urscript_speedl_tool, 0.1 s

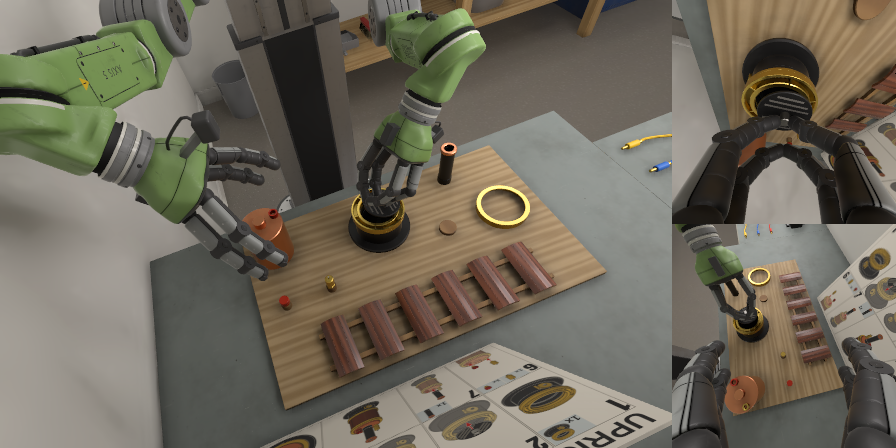R -137 360 279, 61 78 9, 14 0 -99, 126, tips 18 -74 147, 18 74 147, -18 74 147, -18 -74 147. L 3 508 409, -45 83 -33, 58 -1 -82, 6, tips 18 11 146, 18 -11 146, -18 -5 145, -18 4 145. Base. Camera 620, -11 81 57, 99 13 0

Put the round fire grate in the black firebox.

speedl(in_tool([0.000, 0.000, 0.000, 0.00, 0.00, 0.00]), a=5) # right
rq_move(0) # right
set_thumb([0.000, 0.000, 0.000]) # right
set_index([0.000, 0.000, 0.000]) # right
set_middle([0.000, 0.000, 0.000]) # right
set_ring([0.000, 0.000, 0.000]) # right
speedl(in_tool([0.004, -0.004, 0.021, 0.00, 0.00, 0.00]), a=5) # left
rq_move(255) # left
set_thumb([0.000, 0.000, 0.000]) # left
set_index([0.000, 0.000, 0.000]) # left
set_middle([0.000, 0.000, 0.000]) # left
set_ring([0.000, 0.000, 0.000]) # left
set_base([0.000, 0.000, 0.00])
